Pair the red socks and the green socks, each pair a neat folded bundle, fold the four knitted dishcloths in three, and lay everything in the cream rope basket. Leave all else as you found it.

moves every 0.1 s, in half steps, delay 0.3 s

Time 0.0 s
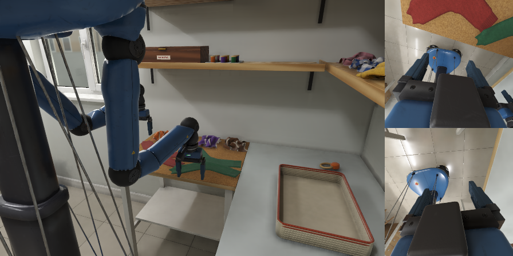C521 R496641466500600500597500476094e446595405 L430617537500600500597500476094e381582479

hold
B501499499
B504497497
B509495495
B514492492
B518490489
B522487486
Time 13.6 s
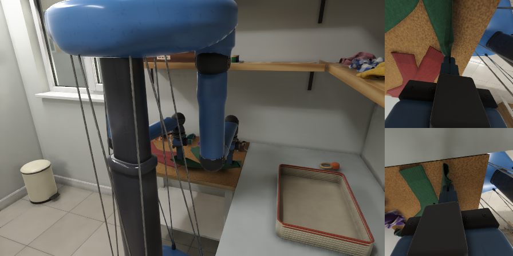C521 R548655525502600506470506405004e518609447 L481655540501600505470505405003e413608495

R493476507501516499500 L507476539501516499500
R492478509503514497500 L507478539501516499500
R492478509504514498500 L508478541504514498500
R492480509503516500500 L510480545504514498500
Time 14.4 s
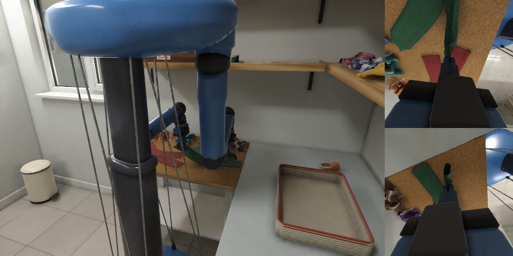C521 R545645528506599509449511414004e518609450 L485645558505600508450510414003e423609501

R490484510504514498500 L511486555501514499500
R489488509503516497500 L510488556503516500500
R489492509501514499500 L510490554504514498500
R492494506500508500500 L507494534503508500500
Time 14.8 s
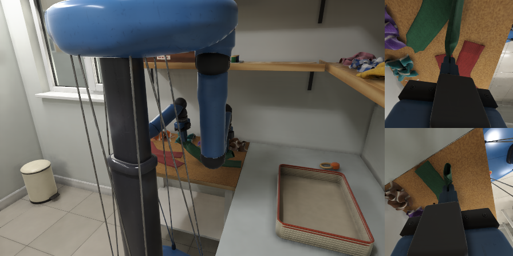C521 R543641530507599510441512420004e519609452 L487642568507599509441512420003e430609508

hold
L500498500
R501500499
hold
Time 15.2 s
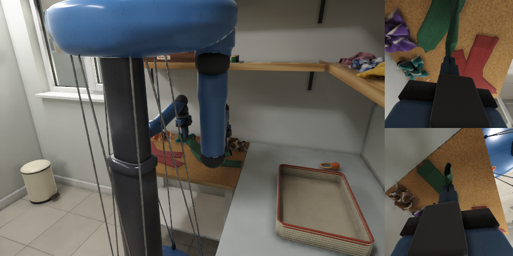C521 R541639532509599510434514426004e519609453 L489640579508599510434513426003e435607515

hold
hold
hold
hold
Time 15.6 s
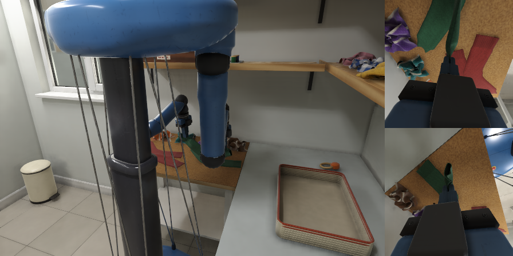C521 R541639532509599510434514426004e519609453 L489639579508599510434513426003e435607515

R493502490 L493502490
R487504485499502501500 L487504485496500502500
R488504486497502503500 L488506486
R491506492496500504500 L491506492497502503500
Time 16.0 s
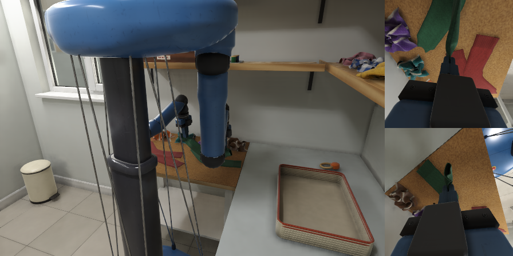C521 R541639532509599510434514426004e519609453 L488639579508599510434513426003e435607515

R494508494496500504500 L494506494496502504500
R499508499497500503500 L499508499496500504500
R506508506497500503500 L506508506497500503500
R512508511496500504500 L512508511497500503500
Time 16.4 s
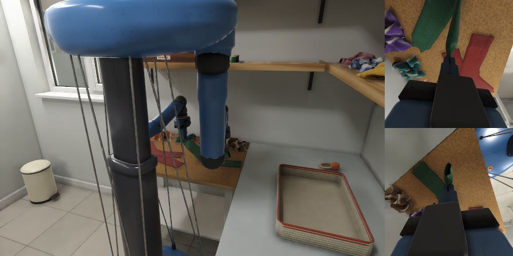C521 R538641529507599508433510426004e518609451 L486641576507599508433510426003e434608513

R516508518 L516510518497500503500
R520510525497500503500 L520510525497500503500
R525512529497500503500 L525512529497500503500
R528512529497500503500 L528514529497500503500
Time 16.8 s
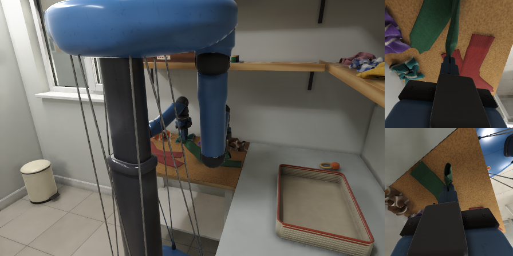C521 R539642530505600506433507426004e519609453 L487643577504600505433507426003e436607515

R525516526497500503500 L525516526497500503500
R525518526 L523518525
R523522528499500501500 L523520525499500501500
R522524526497500500500 L522524526499500501500
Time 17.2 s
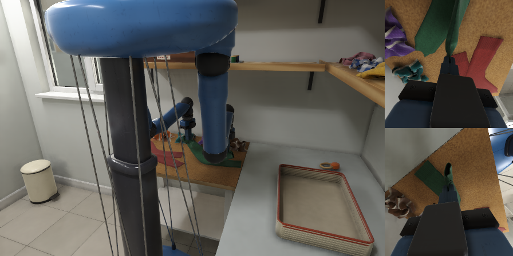C521 R545645536502600503433504426004e521608461 L492646583502600503433503426003e441605522

R523526525497502500500 L523526528499500501500
R523528525499502501500 L522528526499500501500
R520530522 L523530525
R519532521 L522532523
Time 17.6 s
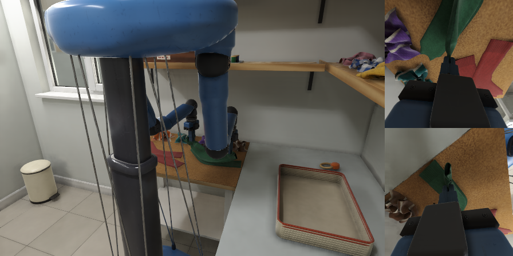C521 R551651543501600501433501426004e524606467 L498651590500600501433501426003e446603528

R517534519 L520534522
R516534518 L520534522
R513532515 L517532519
R512528514 L515528517
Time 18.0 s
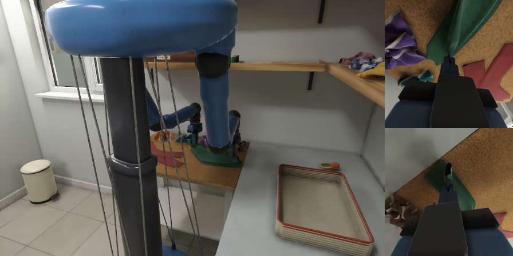C521 R555658548500600500433500426004e527604473 L503658595499600500433500426003e451599533

R509524511 L510524512
R507520507 L507520510
R506518506 L506518506
R504516504 L506514506
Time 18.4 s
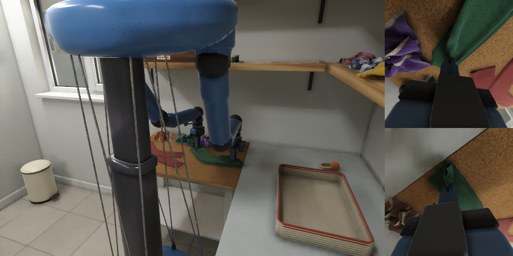C521 R558665551500600500433500426004e529603477 L507666599499600500433500426003e456596538

R504512504 L503512503
R503510503 L503510503
hold
R500500500 L500502500
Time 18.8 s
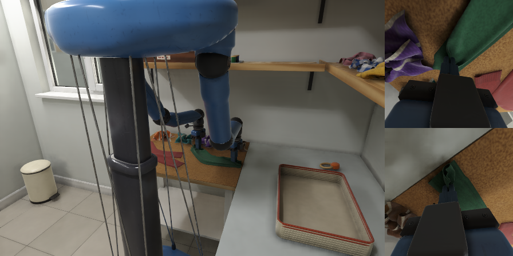C521 R559669553500600500433500426004e530602479 L508670601499600500433500425003e458594541

hold
hold
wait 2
R500498500499500501510 L499498499500500500510
R499498499499500501514 L499498499500500500514
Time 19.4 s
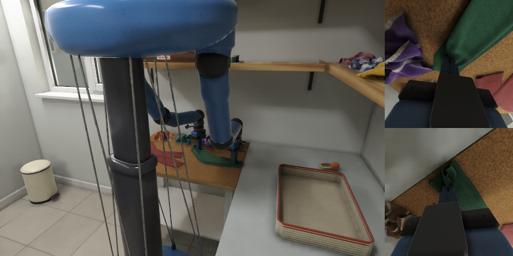C521 R560670553500600500433501426004e530602479 L509671601500600500433500425003e458593542

R499498499500500500500 L499498499
R499496499500500500522 L499496499500500500521
R500496500 L499496499
R501496501500500500506 L500496500
R504496504 L503494503
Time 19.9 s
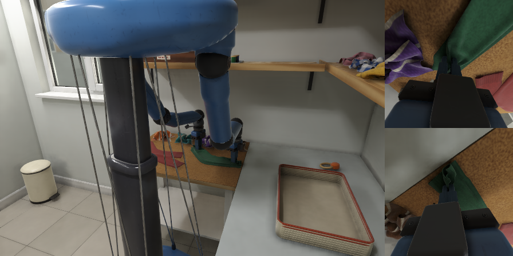C521 R560670553500600500433500426007e530602479 L508670601500600500433500425017e458593541

R507494507 L507494507500502500503
R513494512 L512494511
R515494517500500500503 L515494514
R513494515 L513494515
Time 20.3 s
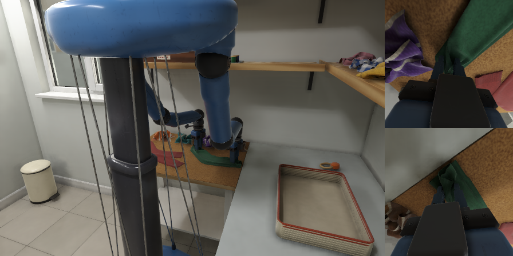C521 R560669553500600500433500426027e530601480 L508669601500600500433500425026e458593541

R510492512500500500507 L509492514500498500509
R504486510 L504486510
R500478508501500499508 L503478508500500500507
R497470506 L502470507
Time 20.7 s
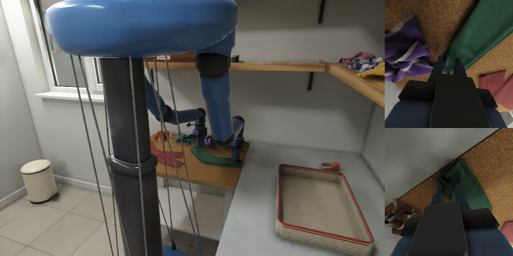C521 R563668556500600500433500426030e532600483 L511668603499600500433500426029e461590545

R494464503500500500507 L500462506500500500508
R493456504 L499456504
R493448504500500500508 L496450504500500500507
R490442504 L493444504
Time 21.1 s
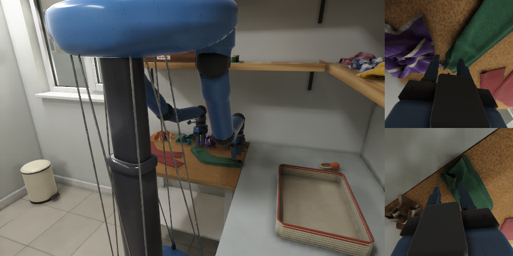C521 R563663558500600500433501426045e533599484 L512664606499600500433500426045e462589546

R489446503 L494446503
R492466503 L496466502
L499488501
R500500500
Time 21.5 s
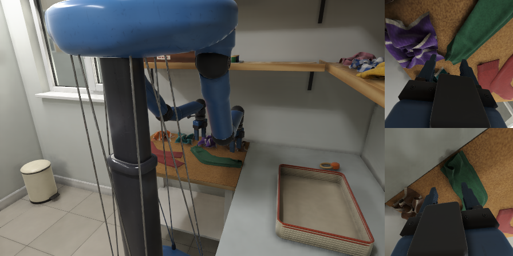C521 R562652559500600501433501426060e532599485 L511653607500600500433500426060e461590545

hold
R501500499499496501500 L500500500500498500500
R504498496500484500500 L496502499497486500500
R507498493500472500497 L490508496497472500497
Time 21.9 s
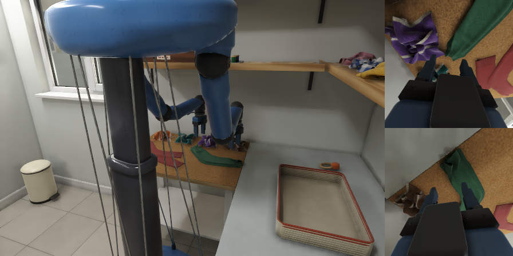C521 R561648560500600500433501426060e532599485 L511648607500600500433500426060e460590545

R508500491500466500500 L490510496499464501500
R510500490500464500500 L490510496499464501500
R510500490500464500500 L490508496497464500500
R508500491500464500500 L491510495497464500496
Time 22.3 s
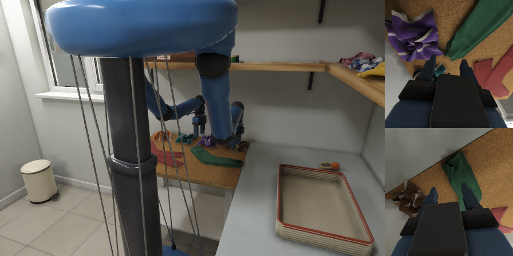C521 R562648559500600500442500419060e532599485 L510649607499600499442499419060e460590546

R508498491500466500500 L491510495497466500500
R510498493500466500497 L489510495500466500500
R508500494500464500500 L489508495500464500500
R507500493500464500500 L490508496497464500497
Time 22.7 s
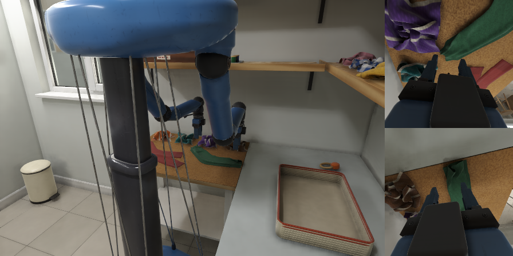C521 R564648557500600500467500406057e533599484 L508651606499600497467497406053e459591545

R507500490500466500500 L491508497497466500500
R507500490500466500497 L490510496497466500500
R507500493500464500500 L490510496497464500500
R506498494500464500500 L490508496499464501496
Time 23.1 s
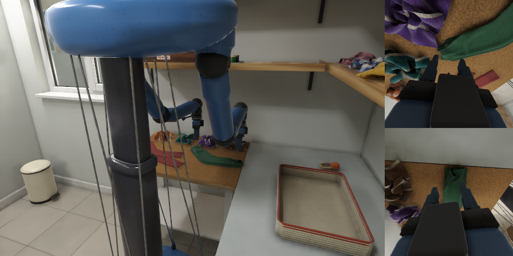C521 R565648556500600500494500400054e533600483 L506654605500600496493496400050e457592544

R504498493500466500500 L490508496499466501500
R505500491500466500500 L490508496497468500500
R507500493500464500500 L494506497499480499500
R506500494501464501497 L499502499500494500500
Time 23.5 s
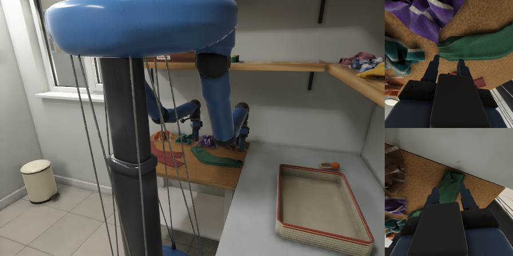C521 R567648554499600500521500402051e534600482 L504656605501600494521494402046e455593544

R504502493501466501500
R504504493501466501500
R504504493501464501500
R504504493501464501500
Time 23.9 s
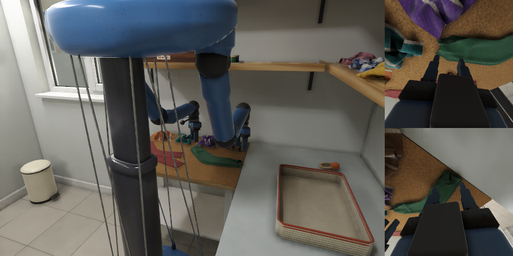C521 R568648552499600501547501412051e534600481 L502657604502600493536493407046e454594543

R503506494503466503500
R503506494503466503500
R504508493501464501500
R504508493501464501500
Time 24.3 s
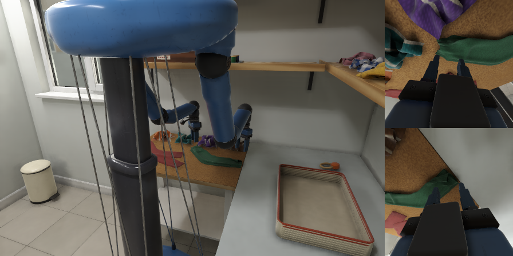C521 R569649551498600501569503428048e534601480 L502657604502600493535493407046e454594543

R501508493501466501500
R501508493501466501497
R503508494501466501500
R501508496503468503500
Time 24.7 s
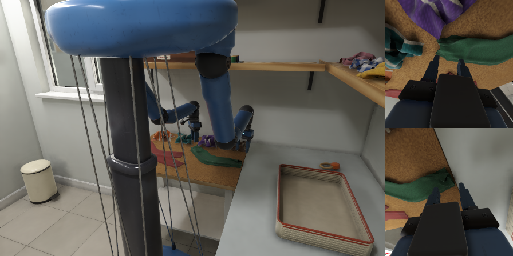C521 R570651549495600502586505449048e535601479 L502657604502600493535493407046e454594543

R500504497501480501500
hold
R500500500
R500500500500500500500
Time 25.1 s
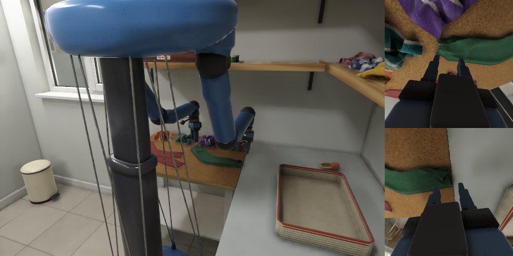C521 R570653548493600502596507473045e535601478 L502657604502600493535493407046e454594543

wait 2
L502518504
L504538507
L504542507
L504538507
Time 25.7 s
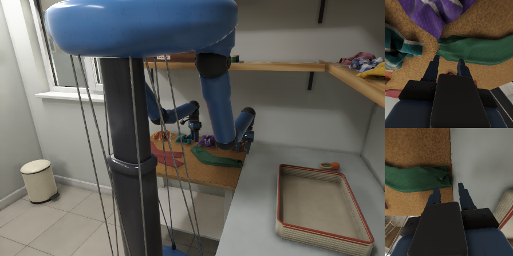C521 R570653548493600502597507476045e535601478 L502657604502600493535493407046e454594543

L503532506
L502526504
L500524500
L499520499
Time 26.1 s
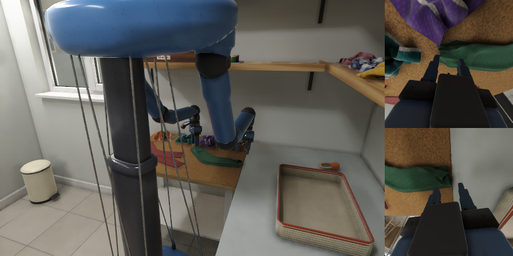C521 R570653548493600502597507476045e535601478 L503666606502600493535493407046e456591546

L500516500
L500512500
L499510499
L499510499500500500490
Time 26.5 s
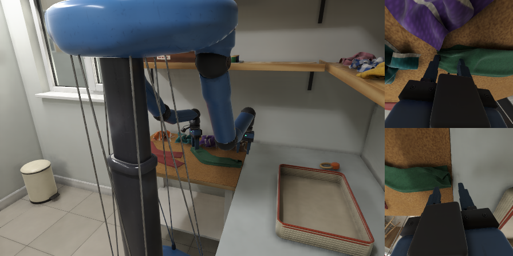C521 R570653548493600502597507476045e535601478 L503672606502600493535493407046e458590548

L499510499500500500490
L500510497497500500490
L500510497497500500500
hold
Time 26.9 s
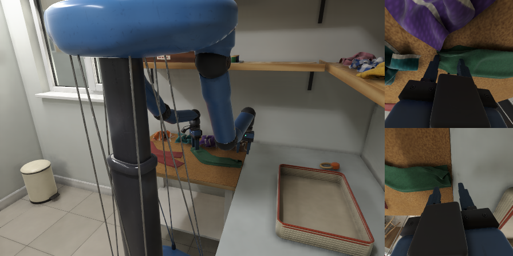C521 R570653548493600502597507476045e535601478 L504672606502600494535494407046e458589548

hold
L498510496500500500493
L498510493
L500510492497500500492
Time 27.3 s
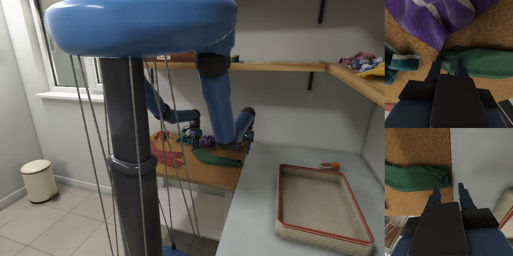C521 R570653548493600502597507476045e535601478 L504672606502600494536494407036e458589548

L501510490
L500510492499500501492
L500510489
L500510489500500500492
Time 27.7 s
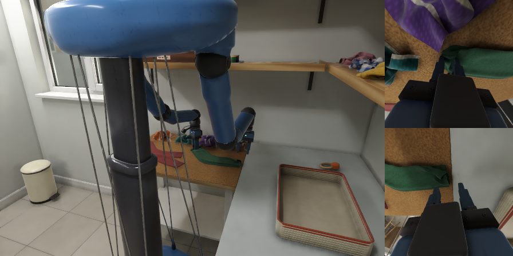C521 R570653548493600502597507476045e535601478 L504672606502600494536494407022e458590548

L500510489
L500510492
L500510492
hold
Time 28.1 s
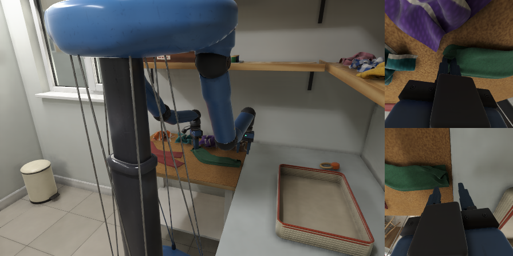C521 R570653548493600502597507476045e535601478 L505672605502600494536494407007e458590547

hold
hold
hold
hold
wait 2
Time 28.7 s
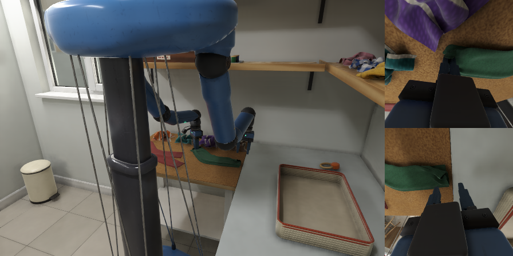C521 R570653548493600502597507476045e535601478 L505672604502600494536494407007e458591546

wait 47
L498496490
L500482489
L503472489500500500495
L504468487
L504472484
L505472483
